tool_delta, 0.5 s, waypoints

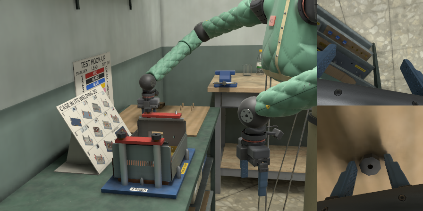R -71 554 1890, 1 100 0, 96 0 -27, 47. L 252 480 963, 0 100 0, 18 0 -98, 110. Base. Camera 583, -1 24 97, 100 4 0

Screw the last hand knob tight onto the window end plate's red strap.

R500501502501499500460 L500500500 B500500500
